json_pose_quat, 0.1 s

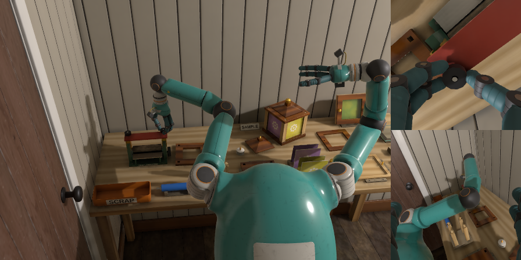R 311 -123 1294, 22 96 -19, 96 -25 -16, 126, tips 0 -75 146, 12 74 147, -12 74 147. L 515 407 942, 1 1 -100, 61 79 1, 19, tips 0 19 145, 12 -17 146, -12 -18 147. Base. Camera -812 234 1878, 81 2 -58, 0 -100 -3
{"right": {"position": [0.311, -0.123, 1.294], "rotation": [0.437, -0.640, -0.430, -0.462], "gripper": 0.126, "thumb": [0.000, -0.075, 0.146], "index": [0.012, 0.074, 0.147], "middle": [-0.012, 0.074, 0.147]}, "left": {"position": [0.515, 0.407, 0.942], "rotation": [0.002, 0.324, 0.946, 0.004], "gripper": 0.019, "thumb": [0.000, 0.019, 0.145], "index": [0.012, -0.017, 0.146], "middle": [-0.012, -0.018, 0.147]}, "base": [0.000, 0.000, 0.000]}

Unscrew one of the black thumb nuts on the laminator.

{"left": {"position": [0.515, 0.407, 0.943], "rotation": [0.002, 0.331, 0.944, 0.004], "gripper": 0.005, "thumb": [0.000, 0.016, 0.143], "index": [0.012, -0.014, 0.145], "middle": [-0.012, -0.014, 0.146]}}
